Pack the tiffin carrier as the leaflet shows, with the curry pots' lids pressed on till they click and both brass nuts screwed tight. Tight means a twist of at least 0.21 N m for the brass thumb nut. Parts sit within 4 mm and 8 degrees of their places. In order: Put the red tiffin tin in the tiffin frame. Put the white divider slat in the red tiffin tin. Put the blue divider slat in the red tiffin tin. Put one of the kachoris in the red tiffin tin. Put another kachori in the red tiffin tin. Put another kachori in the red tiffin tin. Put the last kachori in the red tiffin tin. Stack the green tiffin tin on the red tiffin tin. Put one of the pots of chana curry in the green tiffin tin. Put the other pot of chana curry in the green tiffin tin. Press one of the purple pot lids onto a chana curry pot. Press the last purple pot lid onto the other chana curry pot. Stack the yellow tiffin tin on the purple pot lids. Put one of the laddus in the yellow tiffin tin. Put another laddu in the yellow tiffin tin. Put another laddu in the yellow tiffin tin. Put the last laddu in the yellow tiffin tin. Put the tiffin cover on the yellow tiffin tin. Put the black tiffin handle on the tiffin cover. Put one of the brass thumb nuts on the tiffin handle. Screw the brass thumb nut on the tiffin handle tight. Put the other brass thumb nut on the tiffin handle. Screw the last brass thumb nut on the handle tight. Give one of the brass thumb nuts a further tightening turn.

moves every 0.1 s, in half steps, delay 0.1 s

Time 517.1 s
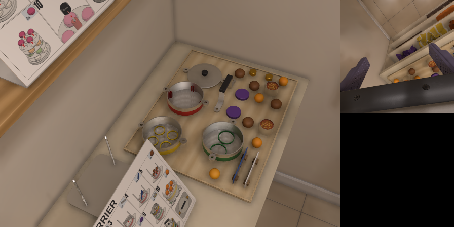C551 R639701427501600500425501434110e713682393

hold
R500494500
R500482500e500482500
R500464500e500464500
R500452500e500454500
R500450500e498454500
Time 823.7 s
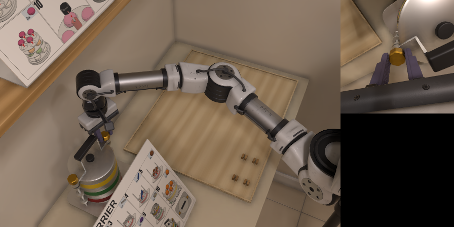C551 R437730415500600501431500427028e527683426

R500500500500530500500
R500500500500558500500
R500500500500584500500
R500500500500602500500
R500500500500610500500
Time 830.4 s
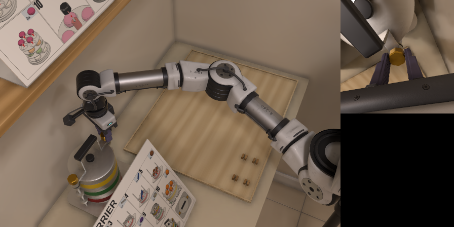C551 R437730415500600501435499576028e527681426

R500500500500576500500
R500500500500588500500
R500500500500592500500
R500500500500594500500
R500500500500594500500
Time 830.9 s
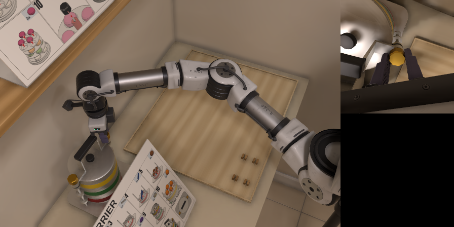C551 R437730415500600501509499600028e527679425

R500500500500592500500
R500500500500592500500e500502500
R500500502500594500500
R500500502500594500500
R500500502500594500500
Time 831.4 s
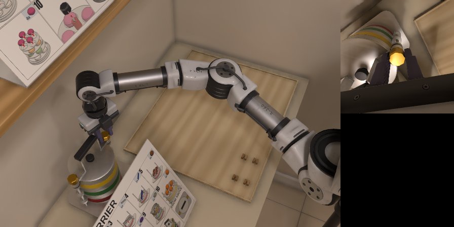C551 R437730415500600501582499557028e527678425

R500500502500594502500
R500500502500580502500
R500500500500500500500
hold
hold
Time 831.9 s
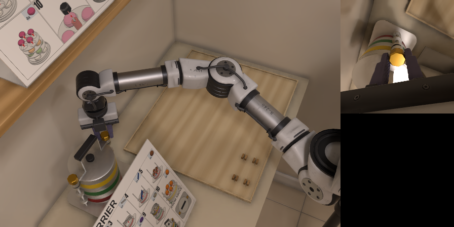C551 R437730415500600501597500525028e527677425

hold
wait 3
R500500500500508500500
R500500500500516500500
R500500500500514500500
R500500500
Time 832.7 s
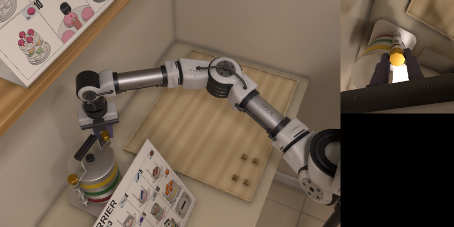C551 R437730415500600501598500520028e527677425

hold
hold
R500500500500502500515
R500500500500502500510
hold
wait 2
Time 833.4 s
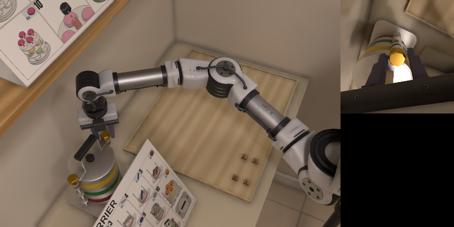C551 R437730415500600501598500518043e527677425

hold
hold
hold
R500490500
R500472500
R500444498
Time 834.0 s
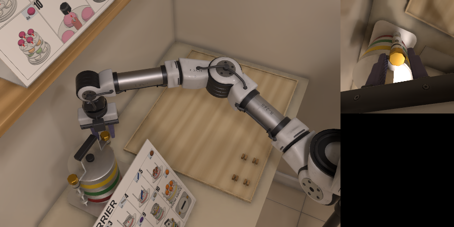C551 R437729415500600501598500518038e527676424

R502416494500496500500
R508406479500482500500
R514414453500462500500
R511440431500442498500
R500474422500426498500
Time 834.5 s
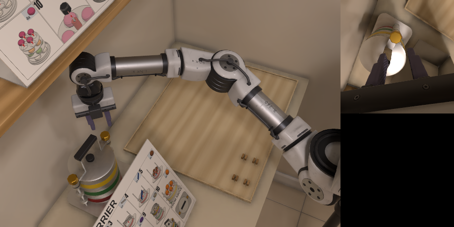C551 R439708408500600501593500537038e527666420

R482500424498420500500
R467506431498420500500
R455506436500420500500
R446506438500418500500
R442512442500418500500
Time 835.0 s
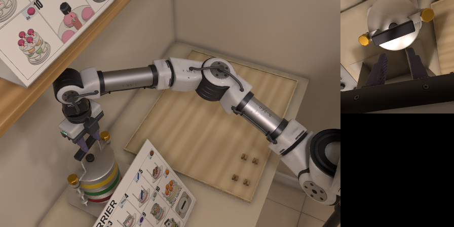C551 R431707389500600501543499590038e515669408

R440524443500418500500
R451544452500432500500
R468562470500456500500
R485564489500478502500
R494548496
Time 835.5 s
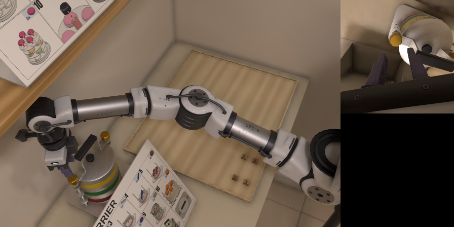C551 R419718377501600501486499599038e506676396

R498528500
hold
hold
hold
R498520502500502500500
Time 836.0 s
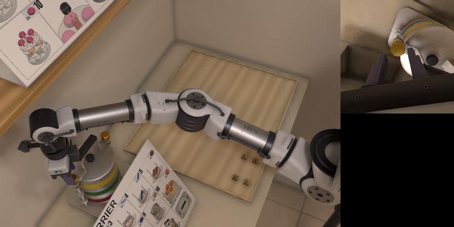C551 R419723377500600501484499599038e506678398

R496538502502504500500
R496538502
R500524500
R502512500
hold
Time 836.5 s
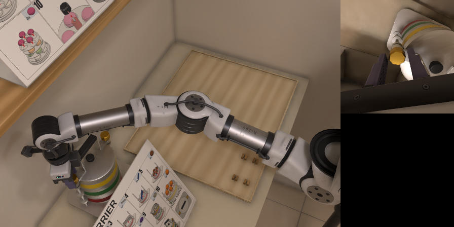C551 R418730377500600501486499599038e506681399

hold
hold
R500500500500500500463
hold
hold
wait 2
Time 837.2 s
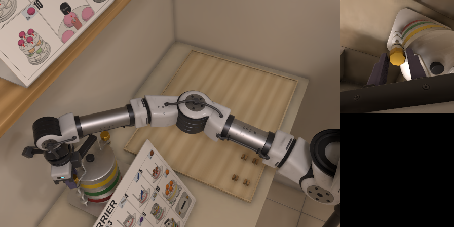C551 R418730377500600501486499599028e506681399

hold
R500498500500514500500
R500498500500538500500
R500500500500562500500
R500500500500582500500
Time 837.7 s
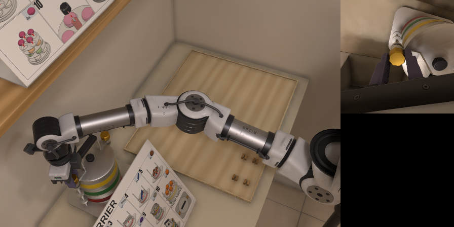C551 R418730377500600501512499599028e506681399

R500500500500590500500
R500500500500592500500
R500500500500580502500
R500500502500556502500
R500500502500538500500
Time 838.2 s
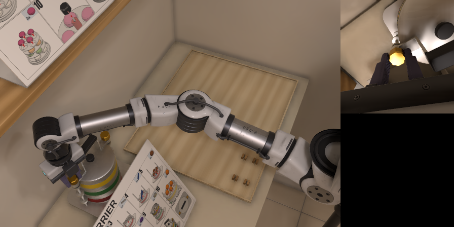C551 R418730377500600501575499567028e506680399

R500498502500532500500
R500498500500532500500
R500498500500532500500
R500500500500532500500
R500500502500532500500
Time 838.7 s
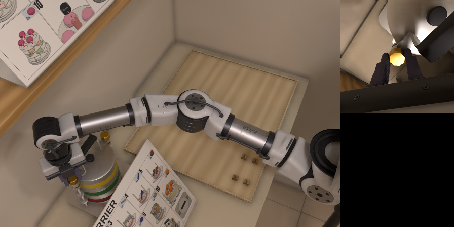C551 R418730377500600501591499542028e506680399

R500500502500532500500
R500500502500532500500
R500500500500532500500
R500500500500490500500
hold
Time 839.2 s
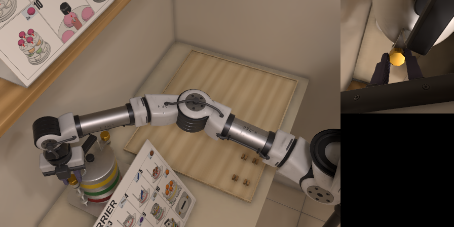C551 R418730377500600501597500525028e506680398

hold
hold
hold
R500500500500508500500
R500500500500516500500
R500500500500514500500
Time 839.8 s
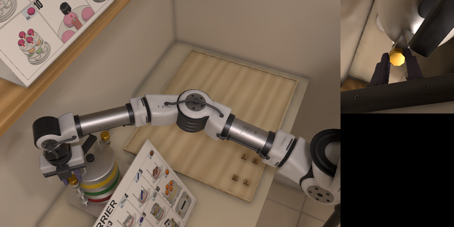C551 R418730377500600501597500524028e506680398

hold
hold
R500500500500512500500
R500500500500520500500
R500500500500514500500
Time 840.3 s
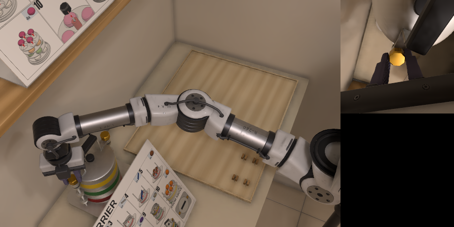C551 R418730377500600501599500516028e506680398

R500500500500506500500
hold
hold
R500500500500512500500
R500500500500520500500
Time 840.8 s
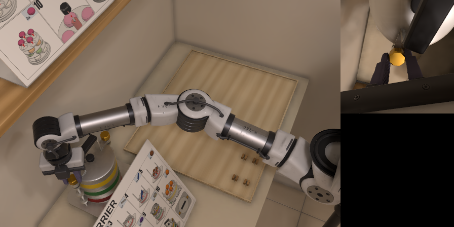C551 R418730377500600501599500511028e506680398

hold
R500500500500506500500
hold
hold
R500500500500502500515
R500500500500502500512
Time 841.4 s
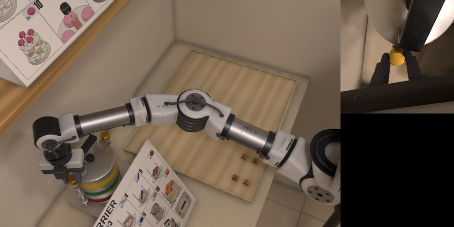C551 R418730377500600501600500505028e506679398

hold
hold
R500490500
R500474500
R504450500
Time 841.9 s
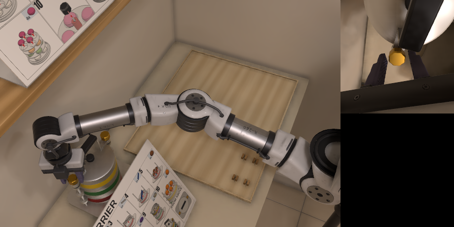C551 R418729377500600501600500504040e506678398

R508426499
R524408498
R547402493
R561410495
R561428495
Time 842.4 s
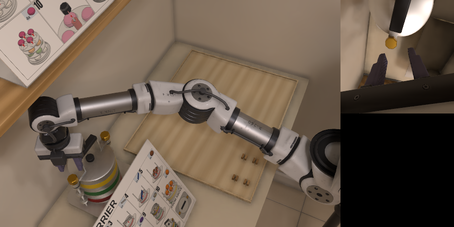C551 R425707376500600501600500504040e512666401

R552452496
R536470497
R520482498
hold
R502500500
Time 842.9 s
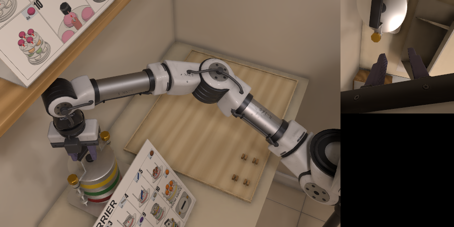C551 R435697375500600501600500504040e518661406

hold
hold
R500500500
hold
hold
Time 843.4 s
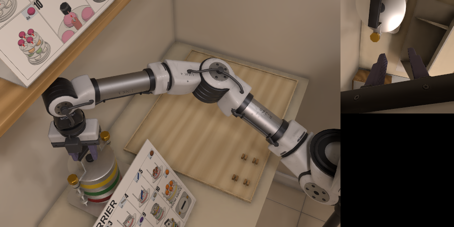C551 R436697375500600501600500504040e518661406

hold
hold
hold
hold
hold
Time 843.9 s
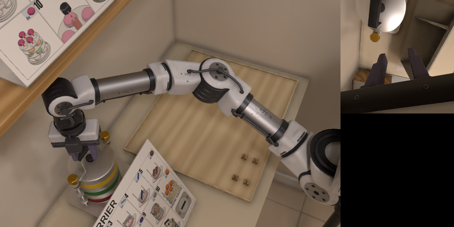C551 R436697375500600501600500504040e518661406

done
